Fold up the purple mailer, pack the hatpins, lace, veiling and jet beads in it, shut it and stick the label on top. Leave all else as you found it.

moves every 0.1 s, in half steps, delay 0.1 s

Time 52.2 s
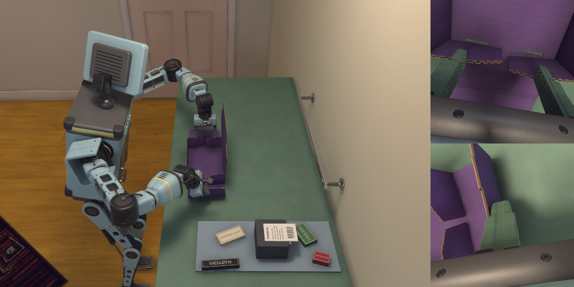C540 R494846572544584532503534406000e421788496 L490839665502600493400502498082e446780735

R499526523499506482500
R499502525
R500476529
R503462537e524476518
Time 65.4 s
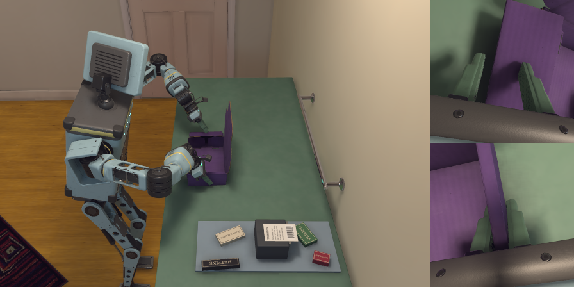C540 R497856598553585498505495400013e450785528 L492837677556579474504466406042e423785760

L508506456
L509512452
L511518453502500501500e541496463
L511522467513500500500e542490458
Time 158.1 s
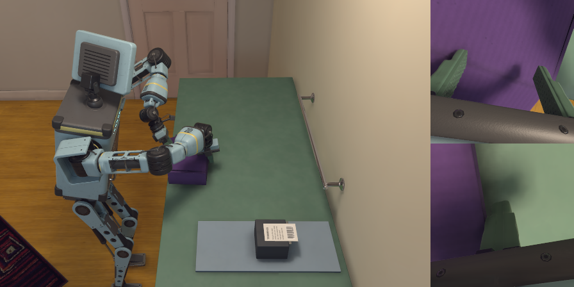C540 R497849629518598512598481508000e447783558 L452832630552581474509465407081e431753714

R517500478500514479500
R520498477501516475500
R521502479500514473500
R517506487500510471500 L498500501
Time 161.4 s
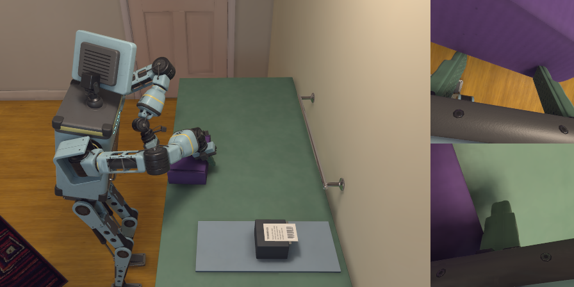C540 R500850623541591508591459494000e445778553 L438848629549583473505467406081e437761704

R488500503501500518500 L515468502501502498500
R487500504501498523500 L523460501499504496500
R485500505501498523500 L529460500497506497500
R487498504502500520500 L533458499497506497500e480476531
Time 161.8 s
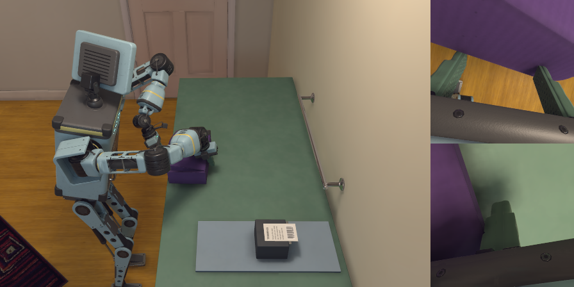C540 R499850623530595508595471494000e445780553 L441842629549583471502466406081e435757708

R488496501501500518500 L533458499497504497500e478472525
L531462499498502499500
L529470498499502498500
L529478500499502498500
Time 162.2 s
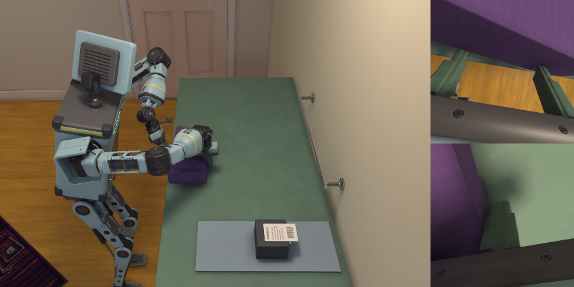C540 R497850624520598509598481493000e446781555 L446835629548582468498464407081e431753714

L527486500501502498500
L525494501501502498500
R496500501 L521500500501502498500
hold
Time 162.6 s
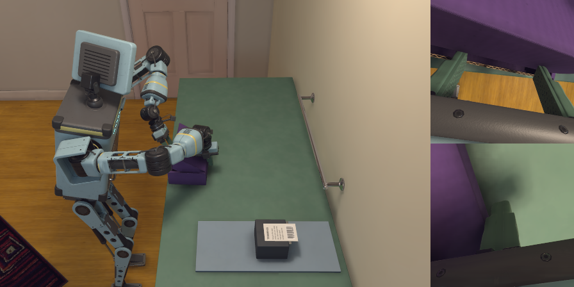C540 R497849624520598509598480493000e446781555 L450832629548581467495465407081e430752716

R498500501501500502500 L508500500
R498500501
L504500501500500500500
hold
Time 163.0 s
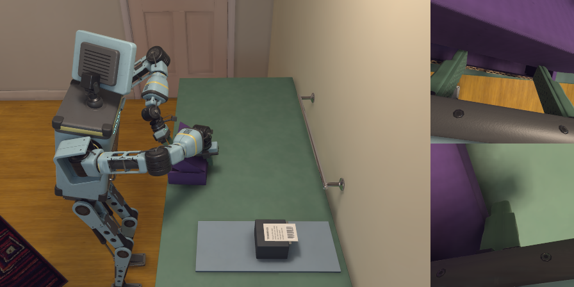C540 R497849624519598509598481494000e446781555 L451832629548581467494465407081e430752717

hold
R500500500499498496500 L501496498514492506500
R502502499500498492500 L499494496526488511500
R503504497500498485500 L497498497533494513500e493464433
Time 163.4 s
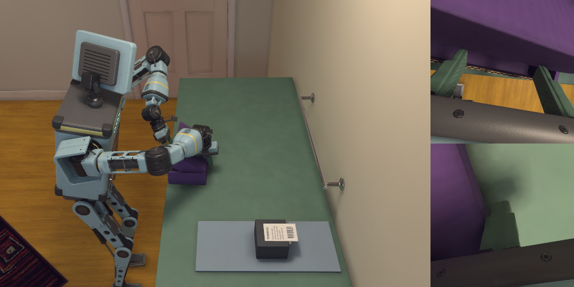C540 R497849624521597509598479495000e446781555 L451832629546585473498471404081e430751715

R506508498500500479500 L498506501533500513500
R509508502499500475500 L499512502533500511500
R509510502499500475500 L499514502530498510500
R511510501499500475500e497490497 L499514502519498509500
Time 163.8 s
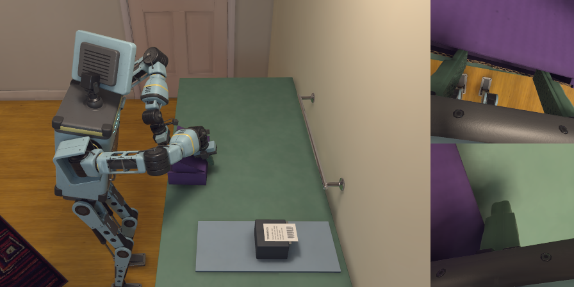C540 R498849624535593508594466495000e445779553 L450834629538592495500494400081e429746702

R513512500499500475500e498492501 L496510501507498508500
R513512500499500482500 L486500502
R511514501501500489500 L473492502
R511514501501500489500 L467482501
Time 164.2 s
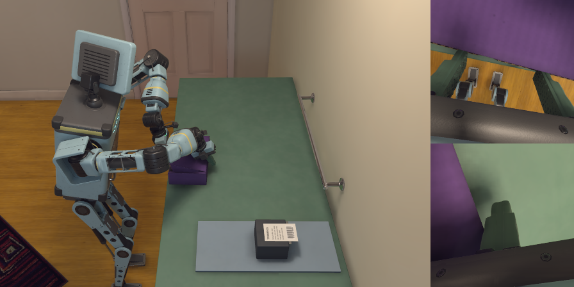C540 R500849624546588507589454496000e445777553 L447836630534594500501500400081e430747698

R511512501500500485500 L466476500
R509512502500500485500 L471470500e481476499
R506514500501500489500 L477468501e480476504
R504516501 L485472500
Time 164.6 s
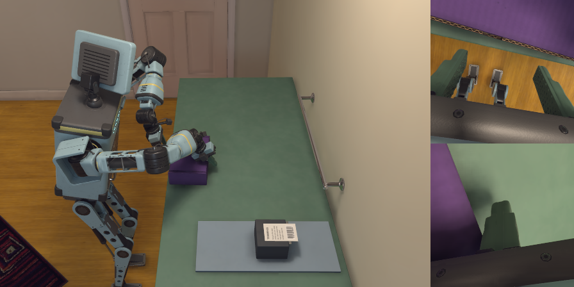C540 R502850624553584507585447496000e445778553 L440830630535594500501500400081e427743698

R502518499 L492484500
R502514499
R502514499501500496500 L500496500
L500500500
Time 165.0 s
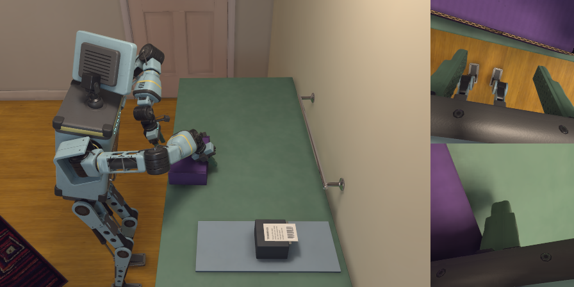C540 R502851624553584507585447496000e445779553 L438827630534594500502500400081e425740700

hold
R502508499
R506490500
R510462497e493476496
R509430481e484458480
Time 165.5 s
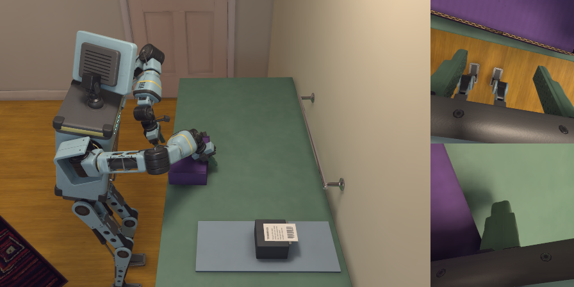C540 R503850624553584507585447496000e445779553 L438827630534594500501500400081e425741699

R502412466501504498500e479454465
R488428466506514505500e483462470
R475448480507524510510 L502502501500500500490
R469464493509530510507 L515496510495494497500
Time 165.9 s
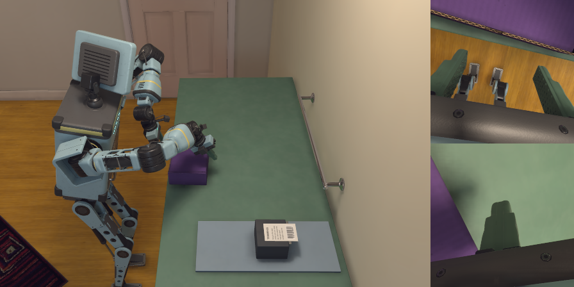C540 R502834618553585506585448488000e442770547 L438827630534594500501500400081e425740699

R466476498509534510508 L532492522490490495476
R464482498508534512500 L548490534485484492500
R463482501508534514504 L560486541482480489483
R463482501510532512500 L565484543480478487500
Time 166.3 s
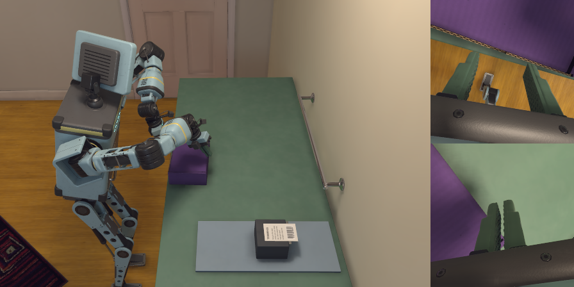C540 R494828617546589499583456465009e440766547 L446825635539592496510491401048e424741706

R463482501510532512500e493482506 L568484545479478485492e485508563
R465482500510532512500 L567486549481478485500e484508559
R465480500510534512503 L566484553481480485500
R463484501510534514500 L565486556479480485500
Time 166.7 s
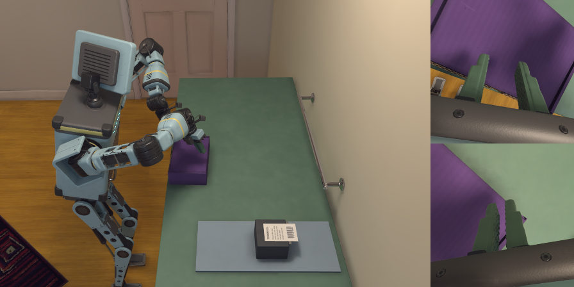C540 R487824617538592495574466442012e439762548 L461821645550586489524474406033e422743720

R463482501508532514500 L568486559481480485500
R463480501508532512500 L567486564481480485500
R463480501510534512505 L566486566480480483500e477528563
R463480501510534512500 L563488571480480483500e474528560
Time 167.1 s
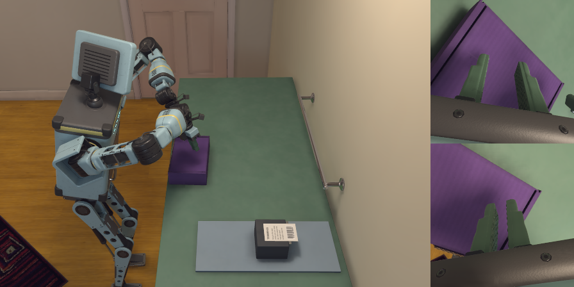C540 R478820617528596493560477424017e438760549 L475818658561578484533457416033e418749734

R463482501510532512500 L559488572482480482500
R463482501510532512500 L558490575482482482500
R463480503508532512504e491484497 L556490577482482482500
R463480503508532512500e491484497 L553490580482484482500
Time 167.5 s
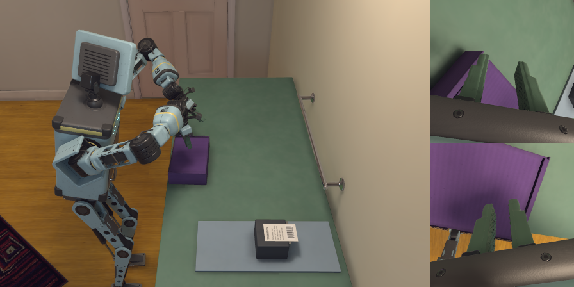C540 R470816618519598495541487410021e437758548 L488815674572567483537442428033e413756747

R463480503510534512500e491488492 L549490581482484482500
R463482501510534512500e493490490 L546494584483486484500e467558550
R465480502510532512503e491490490 L543492581485486484500e469566549
R471484502507524510500e493492492 L533492568487488485500e472554538
